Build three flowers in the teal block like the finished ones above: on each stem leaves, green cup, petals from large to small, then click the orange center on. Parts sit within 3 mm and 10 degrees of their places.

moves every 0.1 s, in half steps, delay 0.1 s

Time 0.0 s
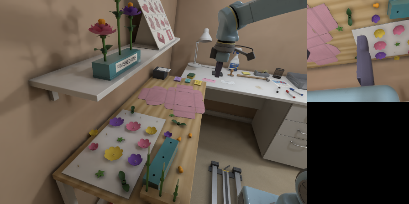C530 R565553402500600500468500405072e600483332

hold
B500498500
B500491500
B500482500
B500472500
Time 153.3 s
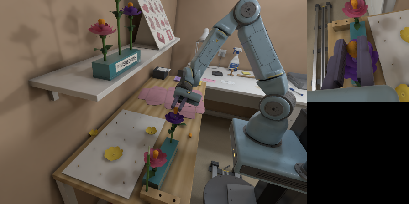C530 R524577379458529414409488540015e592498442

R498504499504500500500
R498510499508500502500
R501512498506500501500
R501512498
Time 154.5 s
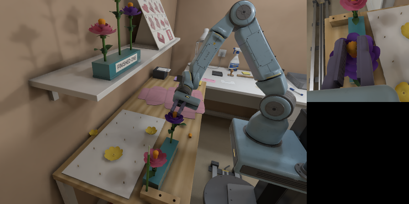C530 R524582379458531415409486540015e589501443

hold
hold
R499504502
R499498502
R500494500
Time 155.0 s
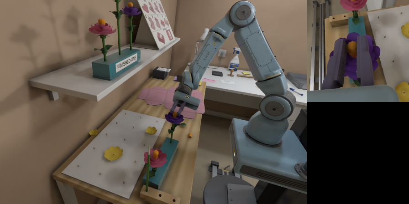C530 R524582380458531415409487540015e589501443

R501492498
R500494500
hold
hold
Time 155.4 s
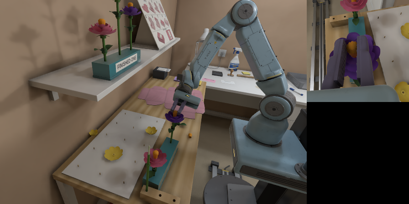C530 R524581379458531415409487540015e590500442

hold
R497504501
R497510501
hold
R500502500499500502510
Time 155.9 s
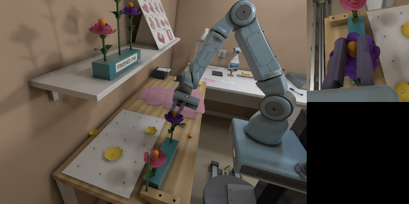C530 R523582380458531415409487540015e589501443

hold
hold
R500500500
hold
R500500500500500500491
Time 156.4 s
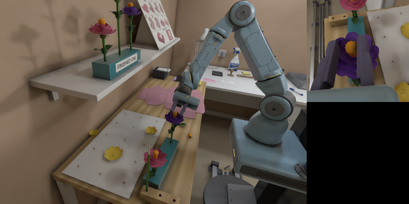C530 R523582380458531415409486540026e589501443

R500500500
hold
hold
R500500500500500500508
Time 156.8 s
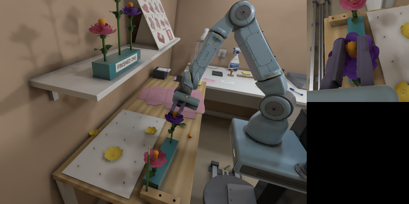C530 R523582380458531415409486540017e589501443

hold
hold
hold
R499496502
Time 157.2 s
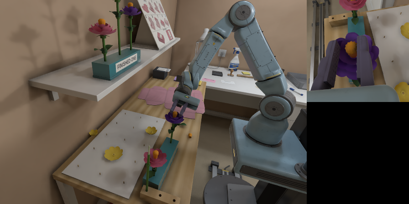C530 R523582380458531415409486540025e589501443

R496490507
R497480510
R501472512
R500472504501500498500
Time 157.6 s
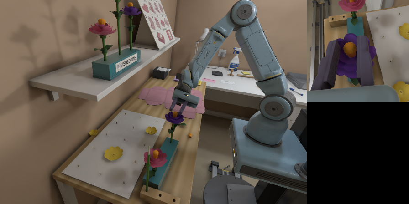C530 R523580381458531415409486540025e590500442

R492478494503498499500
R479484474506494496493
R468490457513492491500
R460496440520488487500
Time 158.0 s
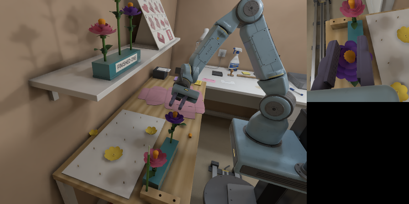C530 R521575379460533415408487538023e592497438

R456500431524484487500
R455506424527482486500
R458512417528482485500
R465518413529484486500
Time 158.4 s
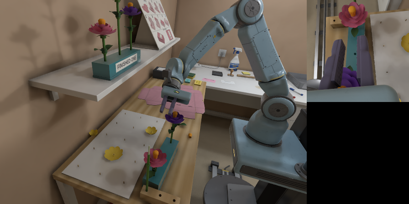C530 R512575365474551418404491525018e585497426

R473524411531486486500
R478530413530488488500
R479534420529490490500
R482534437527492491500
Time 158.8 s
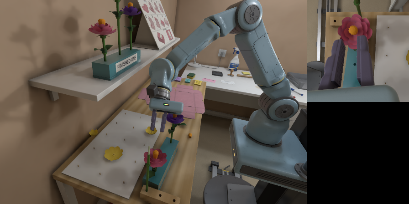C530 R505580346490570430401497512018e575501407

R485528457521492495500
R488522470513494495500
R493516479
R497508487
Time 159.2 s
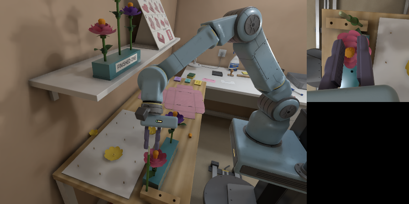C530 R502586335498581441400501505018e569507394

R500502496500500500500
hold
hold
R501504494
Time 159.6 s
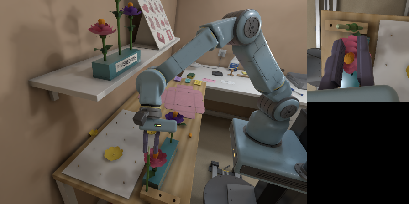C530 R501587333498581442400501505018e568508392

R500508487
R498510481502500501500
R499510479
R502508483
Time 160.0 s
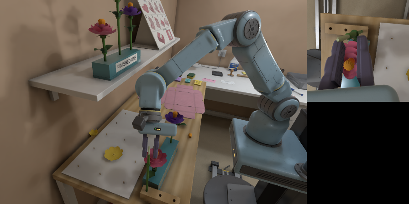C530 R501589330497582442400501505018e567509391

R502506487
R502504492
R503502495
hold
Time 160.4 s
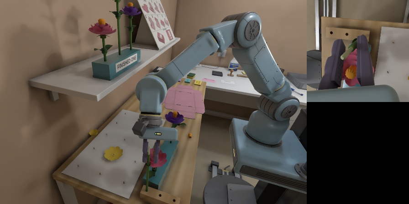C530 R501590328497582442400501505018e567510389

hold
R500500500500500500488
hold
hold
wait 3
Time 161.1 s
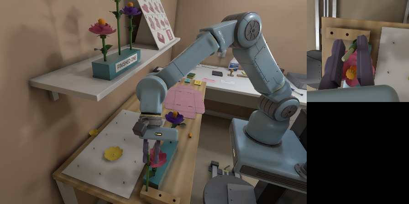C530 R502590327497582442400501505018e567510389

hold
hold
R500498500
R500488500500500500497
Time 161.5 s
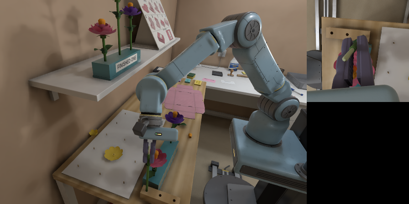C530 R502590327498582442400501505006e567510389

R502478501
R502466501
R500462500
R500464500
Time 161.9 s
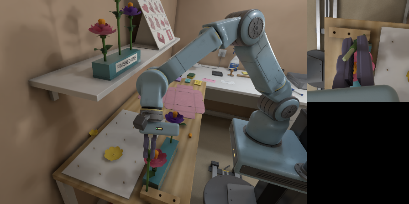C530 R502584328497582442400501505006e569508389

R500472500
R498484499
hold
R500500500
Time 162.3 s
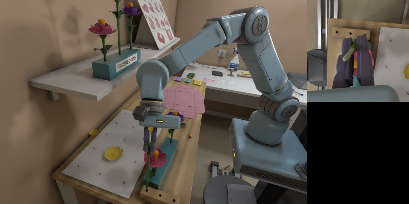C530 R502579327498582442400501505006e571506389

hold
R500498500
R496490498
R494480495504500500500
R484476488512500499500
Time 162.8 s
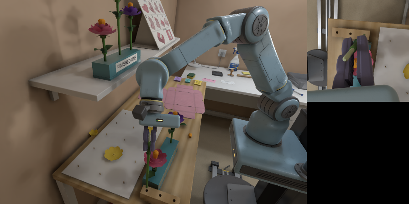C530 R501578327498582443400501505006e571506389

R474476480521500499500
R469482478530498499500
R469488478534498499500
R467492481536498500500
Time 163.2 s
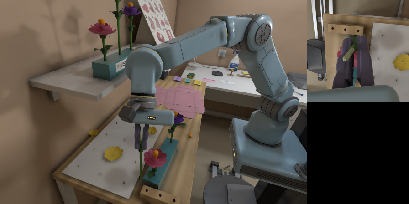C530 R496573323499591458400501504006e569510380

R470492488537498498500
R481494497534498499500
R492492507531500500500
R508490524533500501500
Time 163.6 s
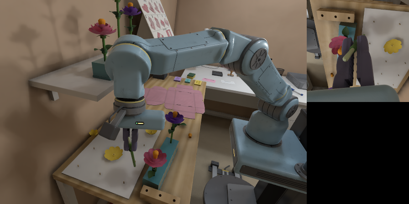C530 R490571322500599483400501503006e563523367

R521492539536498500500
R532492552536496500500
R537494556531496500500
R542492559518496500500
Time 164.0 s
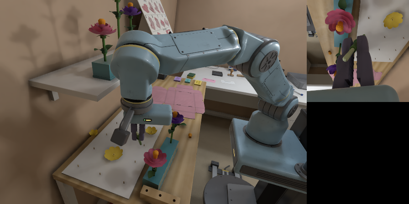C530 R495570331500600509400500501006e567521362

R547494559e547430541
R546494556487496498500e544428560
R544496551474494498500
R539496544467496499500
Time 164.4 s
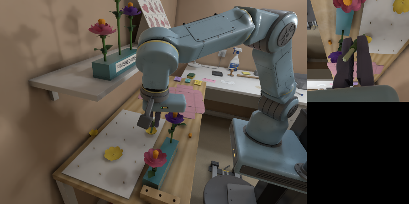C530 R505569343500600508400500498006e577507370

R531498536463496497500
R526500533462496497500
R523498529461496498500
R521500526461496498500
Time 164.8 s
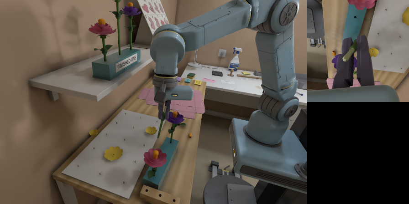C530 R512568351501598480400500495006e584497384

R518502527463496497500
R515508528464496496500
R512516526467496495500
R505526521472498497500
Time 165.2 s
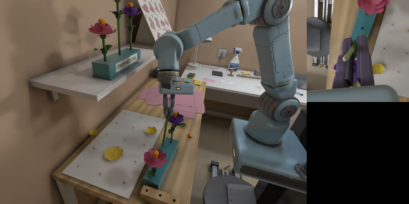C530 R516569357504589454400500492006e587493396

R503532513480498499500
R502530505487498498500
R501522503
hold
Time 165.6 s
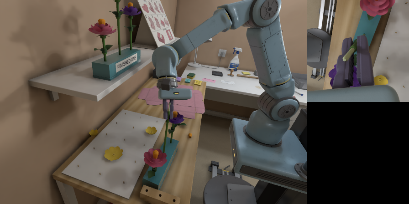C530 R516576359506582443400500491006e584495402

R500502500
hold
hold
R498506499
R498510499
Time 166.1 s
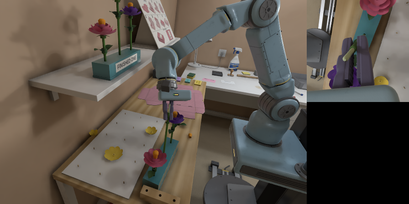C530 R516576359506582443400500491006e583495402

R498512499
R500512500
R500512500
R500512500
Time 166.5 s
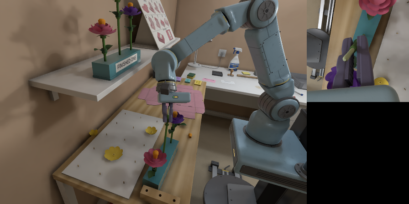C530 R516579359506582443400500491006e582496402

R502516501
R500524500
R500526500
R500526500
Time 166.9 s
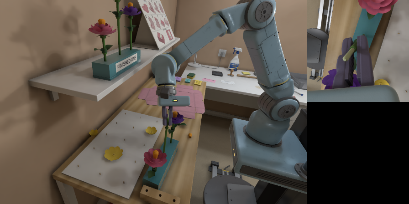C530 R516582359506582443400500491006e580497402

R500526500
R500524500
R500516500
R500508500
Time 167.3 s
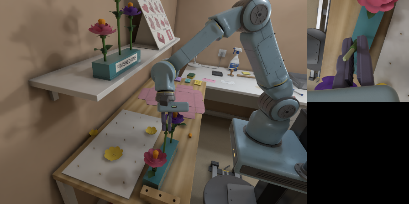C530 R516588359506582443400500491006e577499403

R500504500
hold
hold
R500502500500500500503
hold
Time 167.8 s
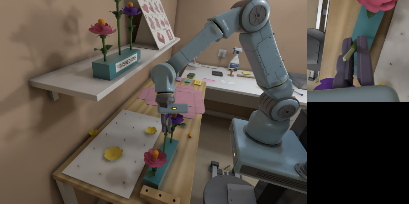C530 R516589359506582443400500491006e577499403

R500502500500500500509
hold
hold
hold
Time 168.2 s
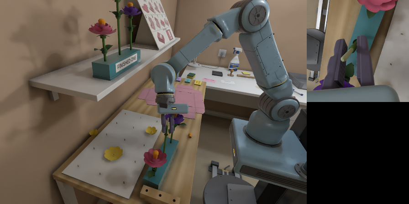C530 R516589359506582443400500491015e577500403

R498498504
R493494510
R490490520
R495486529
R499476533
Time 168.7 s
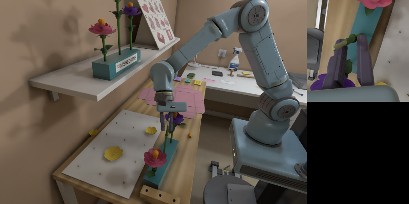C530 R515588361506582443400500491015e577500404

R502464528500502500500
R505446525501504498508
R512428530503504499500
R520416541504502502500
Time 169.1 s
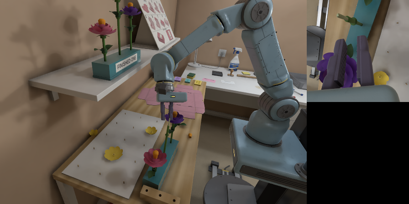C530 R515580368505582443400501492018e581496406

R529418550506496501500
R537434556509492500500
R541456561509490500500
R547488563506490501500
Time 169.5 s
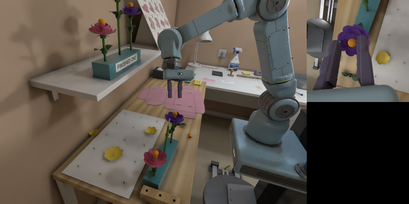C530 R522563378505585447400500490023e594489408

R552518570506488501500
R555542574506482501500
R555558574506478501500
R547568568506474501500
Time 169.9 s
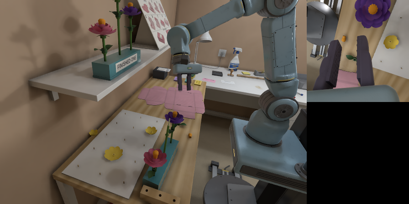C530 R533566393509587452402499480023e601486411

R542572563506468501500
R533572559504464500500
R525568553504464500500
R518568549504464502500
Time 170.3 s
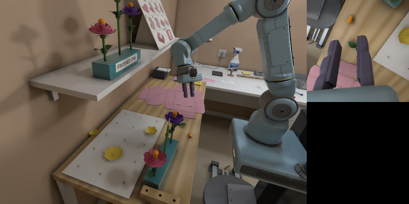C530 R542581407519589458409500458023e597488416

R510562543502464501500
R505562540502464501500
R495560538504464502500
R489560535504464502500
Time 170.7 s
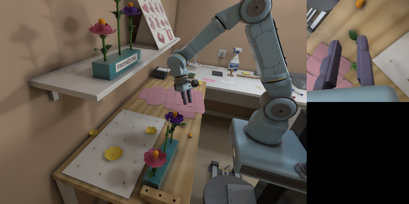C530 R545595417528590466424499435023e588494422

R484560532502464501500
R481564529502468501500
R480572523502474501500
R484572514500482500500
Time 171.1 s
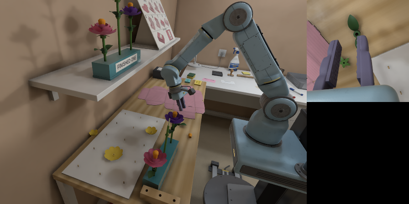C530 R541609425535590476444500417023e577503427

R492562507500492500500
R499546502500496500500
R501530498
R503516499
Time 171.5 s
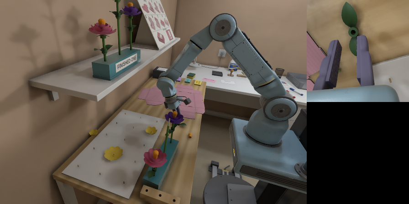C530 R539623427538590479452500412023e568512430

R503506499
hold
hold
R501508498
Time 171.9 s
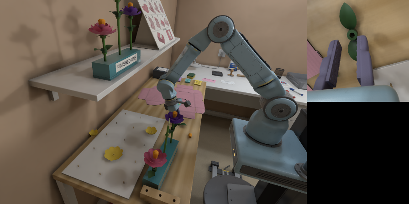C530 R540625426537590479452500412023e567513430

R504518497502502501500
R506524496
R508524497500500500500
R505522498
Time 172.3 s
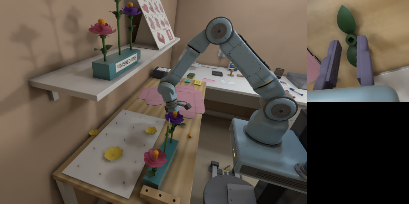C530 R541628426537591479451500413023e566514430

R504516500
R504508500
R504506502
hold
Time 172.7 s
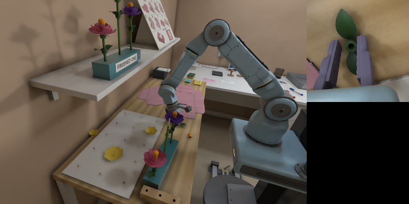C530 R542632426537591479451500413023e564516431

hold
R500500500500500500492
hold
hold
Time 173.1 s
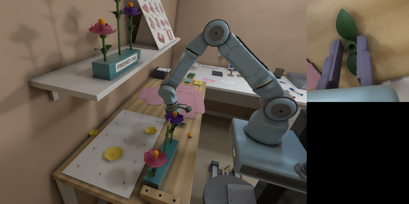C530 R542632426537591479451500413016e564516431

hold
R500496500
R500484500
R500474500
R500480500
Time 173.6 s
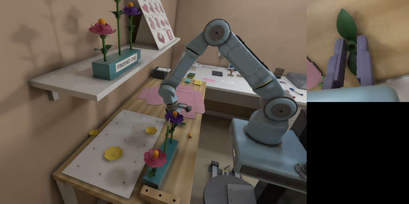C530 R542631426537591479451500413015e565515431

R500492500
hold
hold
R500490500
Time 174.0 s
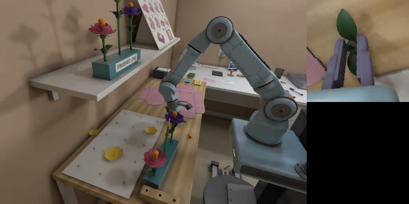C530 R542628426537591479451500413015e566514430

R499478497500502500500
R497460492500508500500
R494448486500514500500
R489442477500522500500
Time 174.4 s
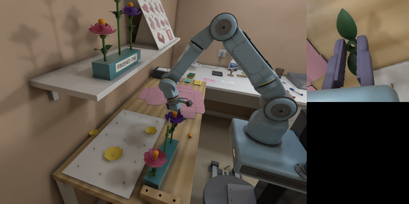C530 R541621425536590478448500415015e569511429

R486442471500530500500
R484442465500534500500
R484442461499536502500
R483440458497538501500
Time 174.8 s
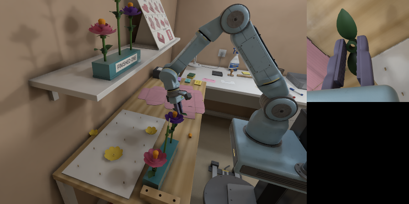C530 R538608418530591470430500429015e576503425

R486438460498538499500
R486438460500536500500
R487438458499536502500
R486440455499536502500
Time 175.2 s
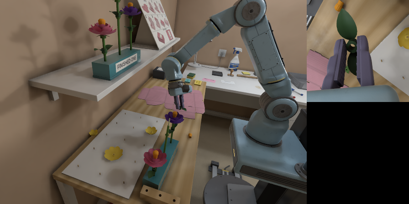C530 R535595409520591463413499451015e584496419

R487442454500536500500
R483446449498536499500
R480450446497536501500
R476454439499536502500
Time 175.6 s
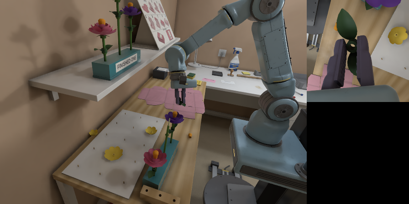C530 R532582398509590458403499478015e592490413

R476458435499536502500
R473464433500536500500
R473468433500536500500
R470472429499536502500
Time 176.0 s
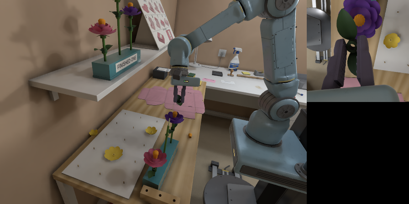C530 R526574384497590458400499505015e598487406

R469476431499536502500
R470482434499534502500
R471488437500532500500
R476496441500524500500
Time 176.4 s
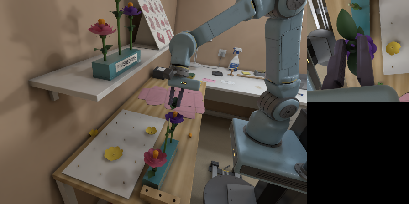C530 R520569369485590460405498531015e599487400

R478504449499516502500
R486510469499510502500
R494512486
hold
